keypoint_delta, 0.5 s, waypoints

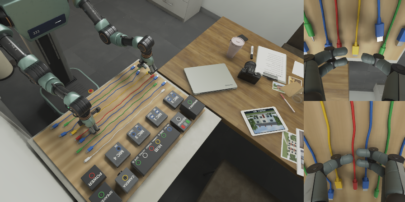R -249 997 439, 1 100 0, 76 -1 -65, 5, tips 0 -11 129, 12 11 131, -12 11 131. L 52 960 839, 11 99 8, -75 2 67, 25, tips 0 22 129, 12 -20 131, -12 -21 131. Base. Camera 1006, 7 84 53, 100 -8 0

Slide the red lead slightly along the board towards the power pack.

R501501501501500496494500502t500506500i500491500m500491500 L499500501505500495498499501t500500500i500500500m500500500 B501500500
